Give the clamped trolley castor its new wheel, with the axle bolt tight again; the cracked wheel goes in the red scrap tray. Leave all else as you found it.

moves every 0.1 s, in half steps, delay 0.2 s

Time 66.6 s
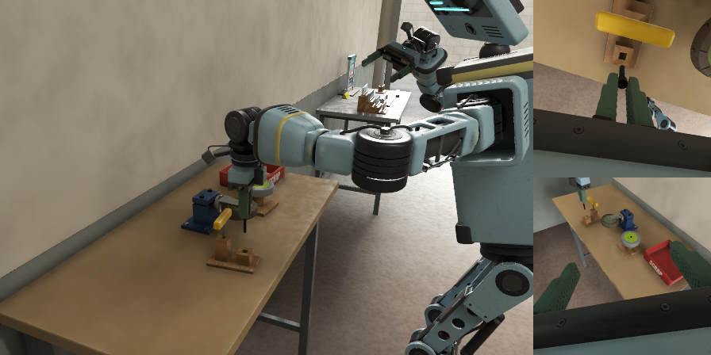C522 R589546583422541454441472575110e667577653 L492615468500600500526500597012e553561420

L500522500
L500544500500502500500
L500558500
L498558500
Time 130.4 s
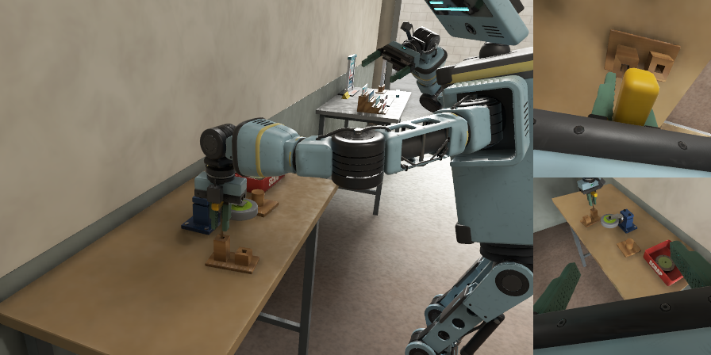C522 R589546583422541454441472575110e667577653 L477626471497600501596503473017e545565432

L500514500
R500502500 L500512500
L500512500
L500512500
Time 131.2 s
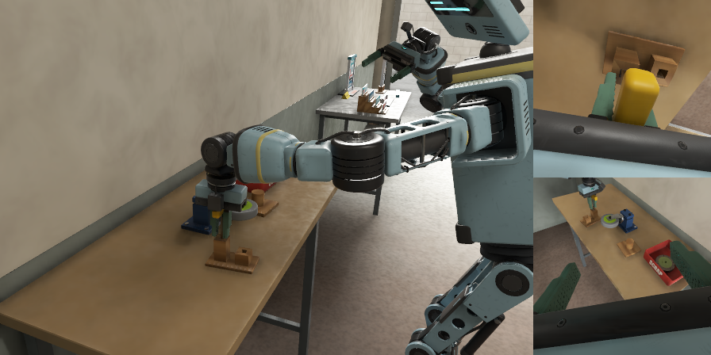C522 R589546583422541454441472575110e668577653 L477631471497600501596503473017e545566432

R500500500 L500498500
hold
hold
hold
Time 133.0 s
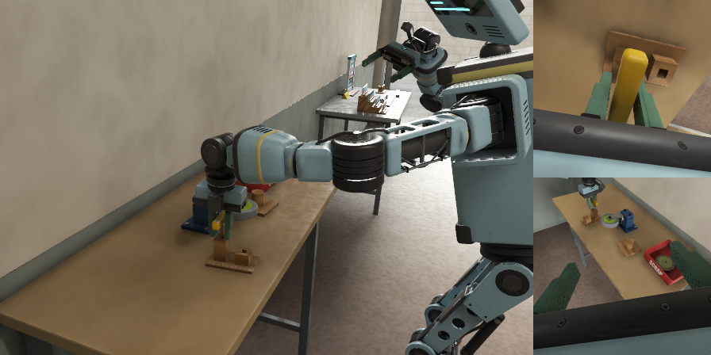C522 R589546583422541454441472575110e668577653 L478631470498600500596502473026e545566432

L500466500500500500524
L500430500
L502406500500494502500
L508404501499486506500
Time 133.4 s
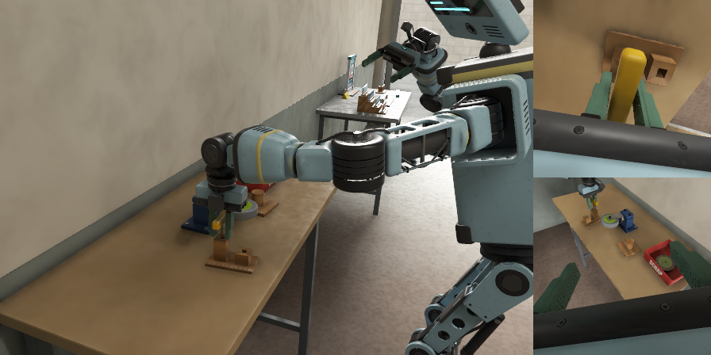C522 R589547583422541453441472575110e668577653 L478629470498600500596502473029e546566431

L518416501503464520500
L528434499507440531500
L534450499512428537500
L536458500519426540500
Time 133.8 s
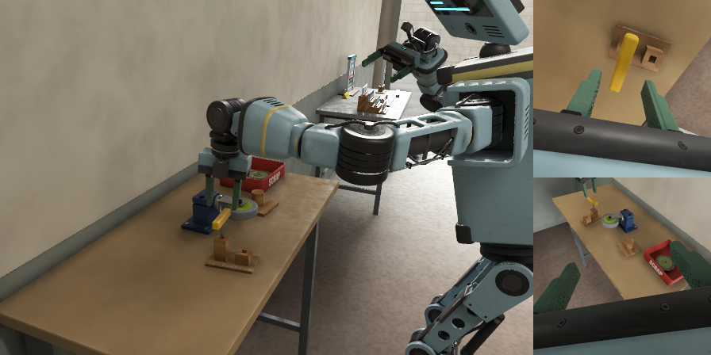C522 R589546584422541453441472575110e668577653 L479609471490600500599510486050e548560426

L535464502524430539500
L533468503526436534500
L520480501518462521500
L506492501507486507500
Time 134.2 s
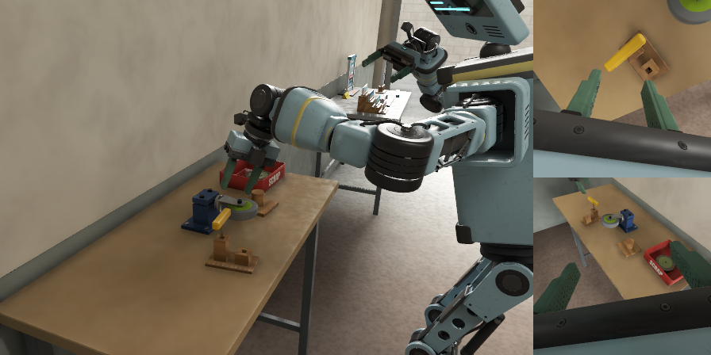C522 R589546583422541453441472575110e668577653 L487599470461592500585536539050e559557413

hold
L498502500
hold
hold
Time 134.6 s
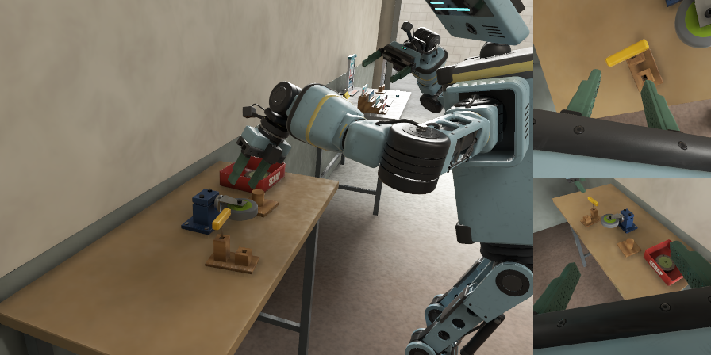C522 R589546583422541453441472575110e668577653 L489596471453588499573539556050e562556410

hold
hold
hold
hold
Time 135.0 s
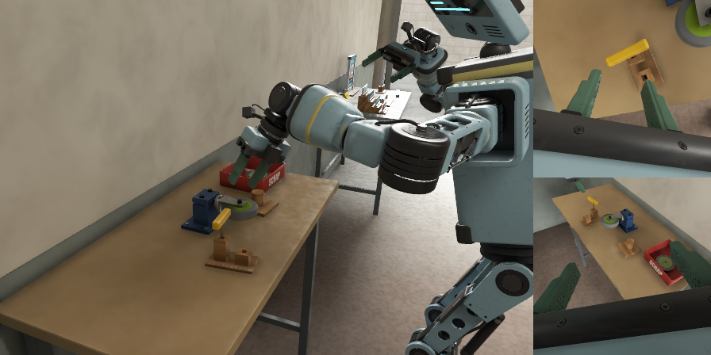C522 R590546583422541454441472575110e668577653 L489597471453588499573539556050e562556410

hold
hold
hold
hold
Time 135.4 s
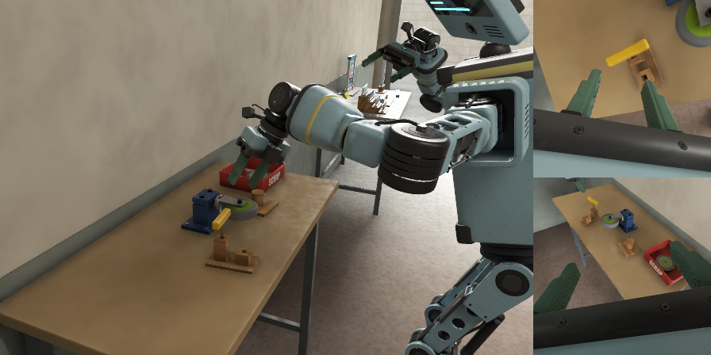C522 R589546583422541454441472575110e668577653 L489597471453588499573539556050e562556410

hold
hold
hold
hold
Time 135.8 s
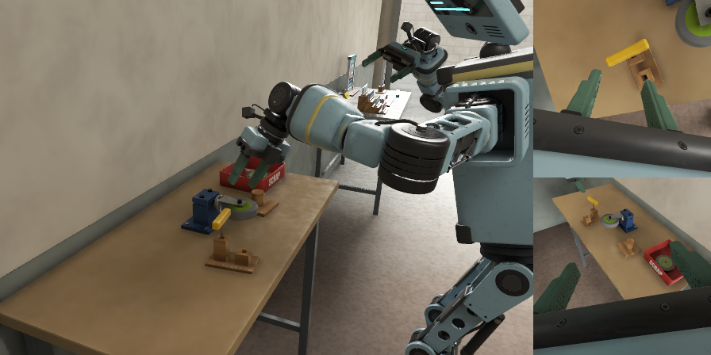C522 R589546583422541454441472575110e668577653 L489597471453588499573539556050e562556410

done
